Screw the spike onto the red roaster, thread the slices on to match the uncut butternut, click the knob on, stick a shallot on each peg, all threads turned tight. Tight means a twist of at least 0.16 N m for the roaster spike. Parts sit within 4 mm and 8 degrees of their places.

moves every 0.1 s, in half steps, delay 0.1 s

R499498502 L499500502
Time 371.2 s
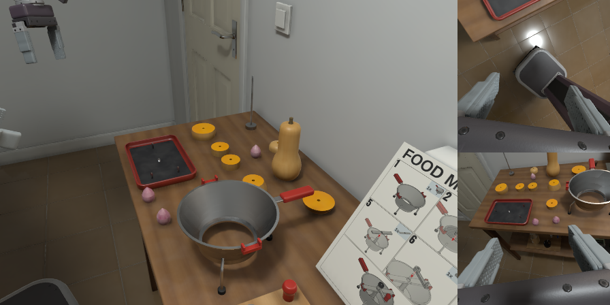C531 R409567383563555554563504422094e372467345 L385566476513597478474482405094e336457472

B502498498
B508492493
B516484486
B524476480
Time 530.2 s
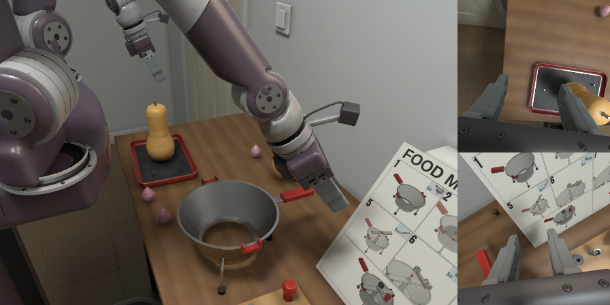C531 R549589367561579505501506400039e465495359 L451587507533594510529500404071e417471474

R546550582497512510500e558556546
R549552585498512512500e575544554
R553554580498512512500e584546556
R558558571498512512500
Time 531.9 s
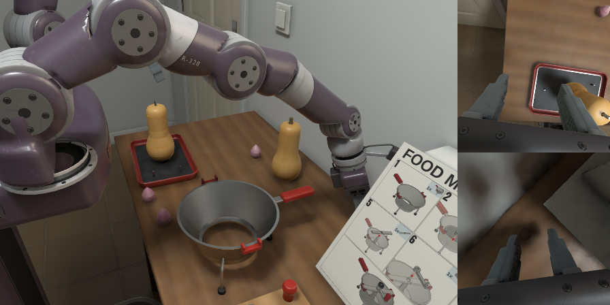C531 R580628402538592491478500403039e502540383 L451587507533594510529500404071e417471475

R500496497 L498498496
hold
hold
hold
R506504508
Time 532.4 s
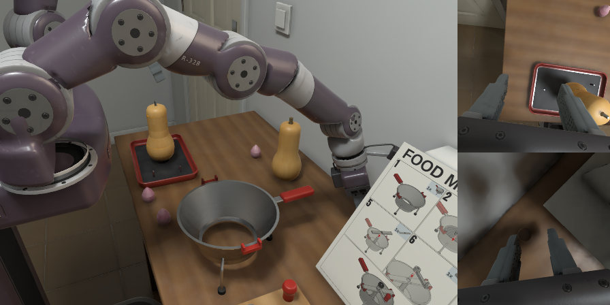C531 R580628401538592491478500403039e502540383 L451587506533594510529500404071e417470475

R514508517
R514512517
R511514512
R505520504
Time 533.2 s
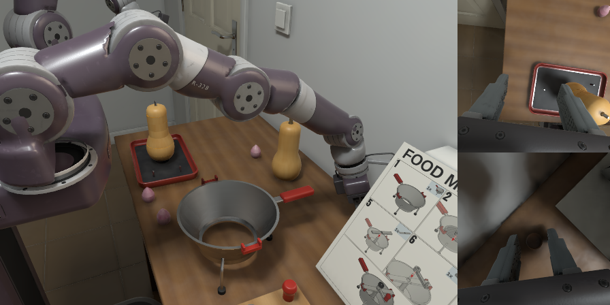C531 R583636405538592491478500403039e505550385 L451587506533594510529500404071e417470475

hold
hold
R498498499500500500461
hold
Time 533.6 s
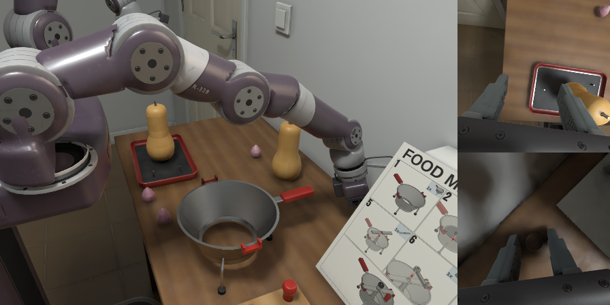C531 R583637405538592491478500403039e505552385 L451587506533594510529500404071e417470475

hold
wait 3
Re504494501
Re512480505
Re516472506
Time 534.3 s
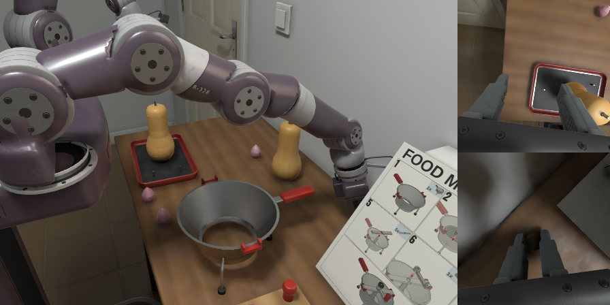C531 R583637405538592491478500403021e505552385 L451587506533594510529500404071e417470475

Re518472507
Re516474506
Re513478506
hold
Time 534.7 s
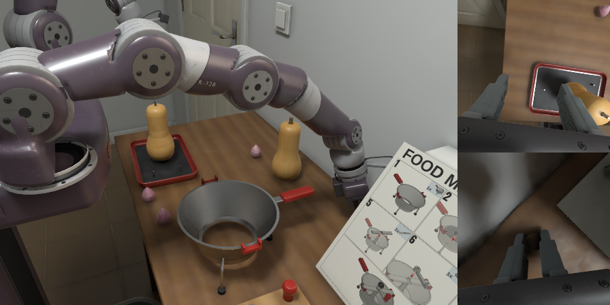C531 R583637405538592491478500403021e508546387 L451587506533594510529500404071e417470475

Re507488504
hold
R497492500
R496478502
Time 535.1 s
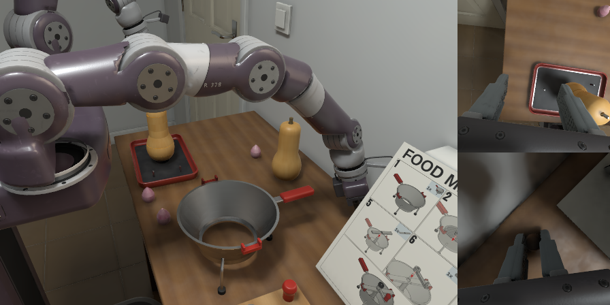C531 R583637405538592491478500403021e510543387 L451587506533594510529500404071e417470475

R489460507500498500500
R472440518500494500500
R455428530500486500500
R440428538502474501500
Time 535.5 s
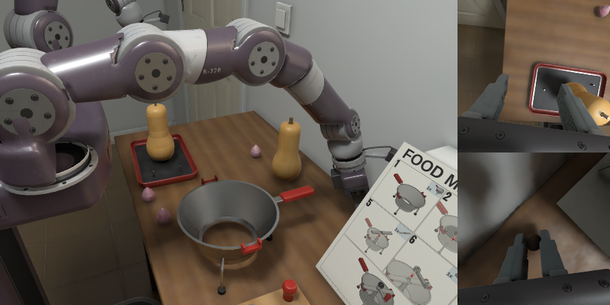C531 R581630407539592492479500402021e509534389 L451587506533594510529500404071e417470475

R430438544500464503500
R422448544500460503500
R419454545500460503500
R416458545502458501500
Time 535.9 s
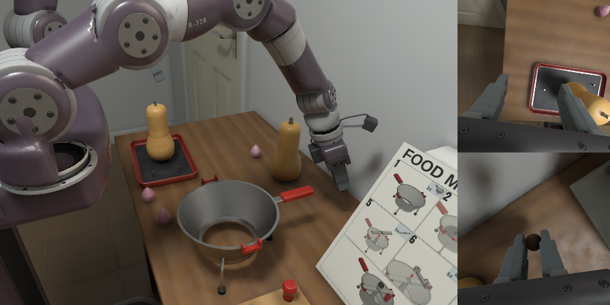C531 R567617416540592501502500400021e502514391 L451587506533594510529500404071e417471475

R413462545502458501500
R411466546500458503500e462442515 Le500500500
R409468544500460503500
R408470543502460501500
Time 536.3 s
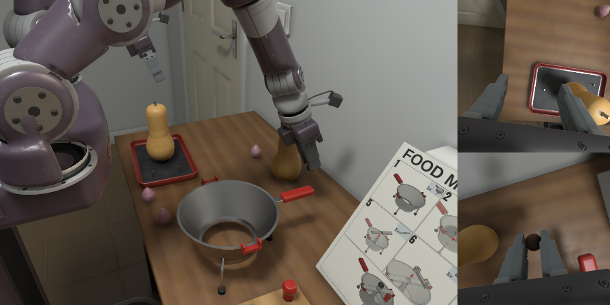C531 R549609425538592512531500405021e493501394 L451587506533594510529500404071e417471475

R406472542502458501500
R406474542500458500500
R410476540500460500500
R421482533500466503500
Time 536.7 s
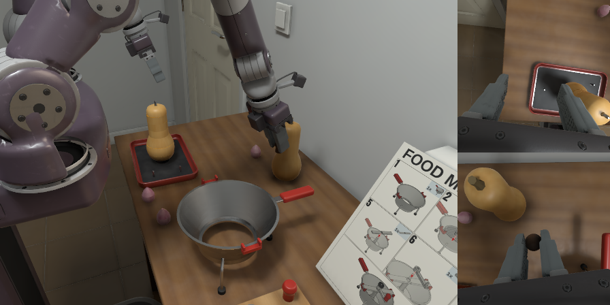C531 R533603433534592521554500416021e484492396 L451587506533594510529500404071e417471475

R433486528500472503500
R440486526502474501500
R431482531502470501500
R417476538502464501500
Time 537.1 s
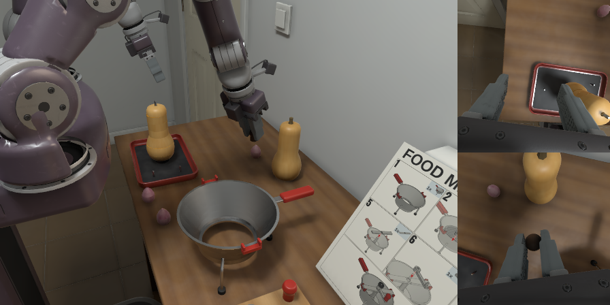C531 R518599441528592528571499430021e477487398 L451587506533594510529500404071e417471475

R407476540502460501500
R404476540500458503500
R406478539500458503500e458482507 Le502500501
R407476540500458503500e452488499
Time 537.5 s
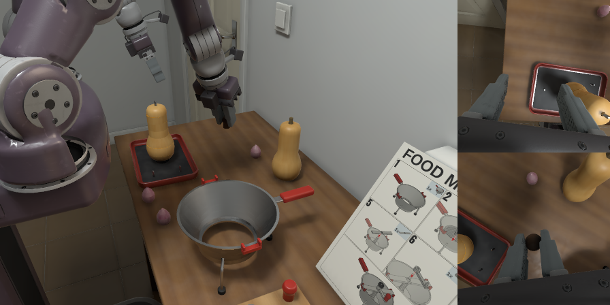C531 R498594449519591536589499454021e468481401 L451587506533594510529500404071e418470475

R397476540499456502500
R394466540500454500500
R400472539502458501500
R407474540502460501500
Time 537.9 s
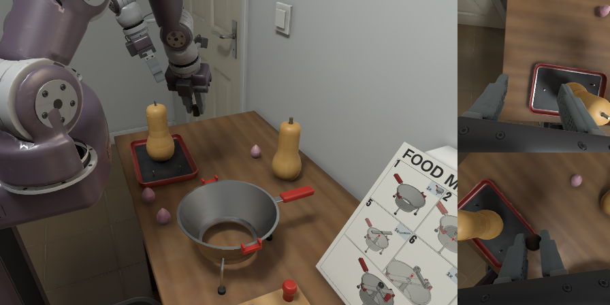C531 R478590457508592538598499482021e458478401 L451587506533594510529500404071e417471474

R407476537502460501500
R411478533502460501500
R426482524500468503500
R448488516500478503500
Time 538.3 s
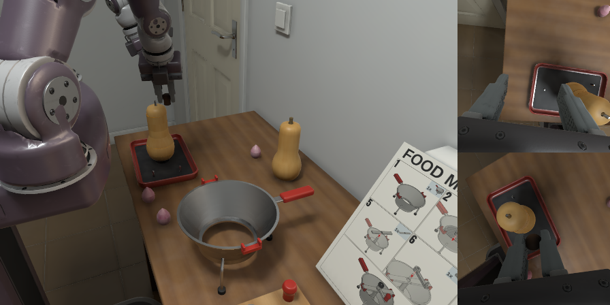C531 R461586464498592539600499506021e450477402 L451587507533594510529500404071e417471474

R471492510502488501500
hold
hold
hold
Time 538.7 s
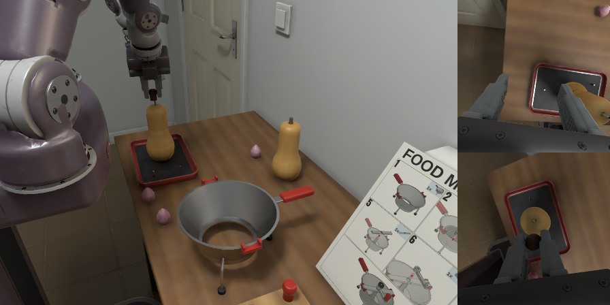C531 R452584467492592538598500520021e447477402 L451587506533594510529500404071e417471474

R498498512
R496498527
R494500536
R495502535
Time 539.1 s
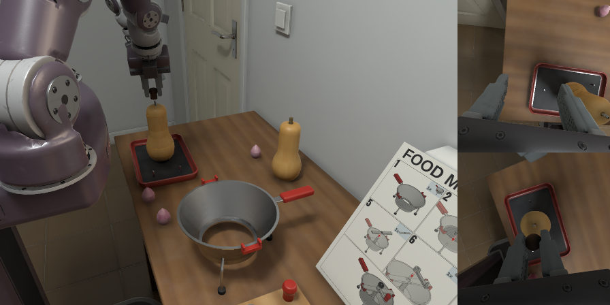C531 R451584469492592538598500520021e447478404 L451587506533594510529500404071e417471474

R498506522
R498510506
R498514499
R498514496
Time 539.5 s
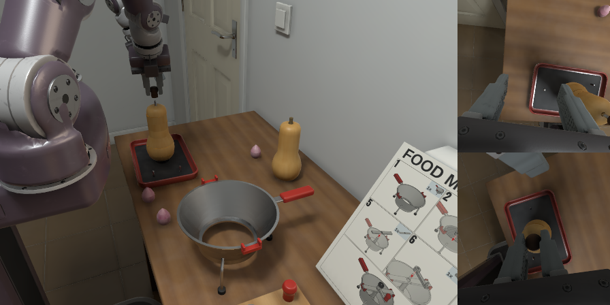C531 R451585475492592538598500520021e447480407 L451587507533594510529500404071e417471474

R500516497
R500518497
R501518496
R500516497
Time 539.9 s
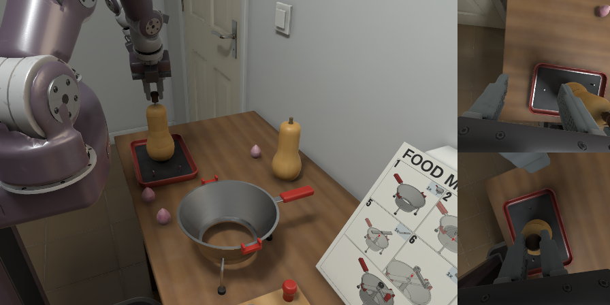C531 R451589475492592538598500520021e448482410 L451587506533594510529500404071e417471474

R500510497
hold
hold
R500502497
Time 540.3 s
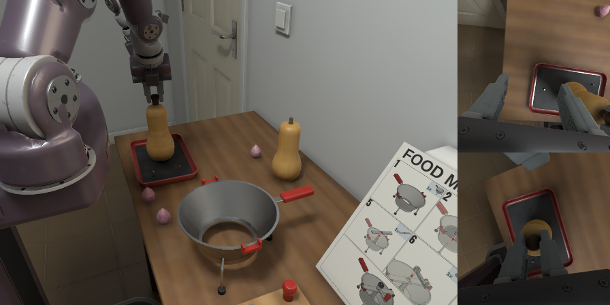C531 R451590475492592539598500520021e448483410 L451587506533594510529500404071e417471474

R500496497
hold
hold
hold
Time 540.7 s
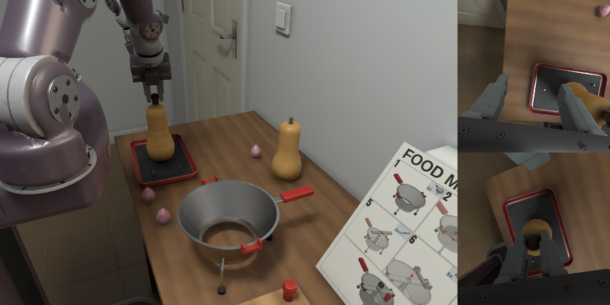C531 R451590474492592539598500520021e448483410 L451587507533594510529500404071e417471474

R498494499
R498492499
R500498497
R500508497
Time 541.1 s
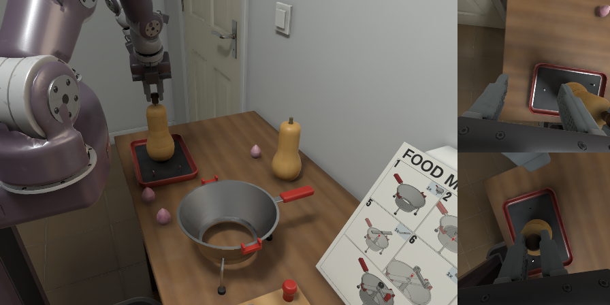C531 R451589475492592538598500520021e448483410 L451587506533594510529500404071e417471474

R500514497
R498514496
R498520496
R500524497
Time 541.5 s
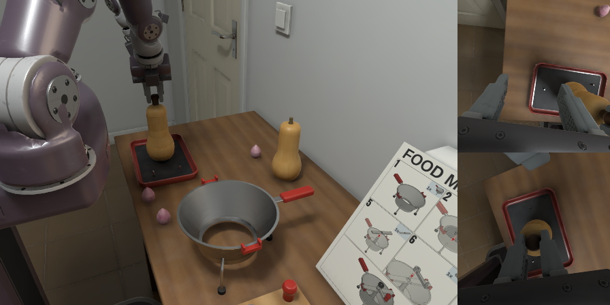C531 R451591474492591540598500520021e448483410 L451587506533594510529500404071e417471474

R500524497
hold
hold
hold
R500516497
